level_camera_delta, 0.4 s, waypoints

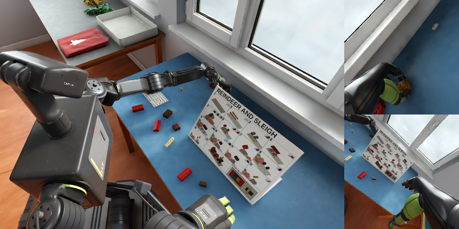R 56 539 133, 0 100 0, 78 0 63, 96, tips 15 -12 123, 21 106 124, 4 106 125, -13 107 122, -28 104 102. L 273 854 883, 1 100 0, -98 1 -19, 31, tips 14 -22 124, 24 -68 126, 6 -68 125, -10 -41 66, -21 -39 60. Base. Camera 875, -2 75 66, 100 2 0

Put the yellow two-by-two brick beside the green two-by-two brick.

R500500500500500500500 L500475501500500500479t503476493i499512496m499514495r500500497l500500497 B500500500
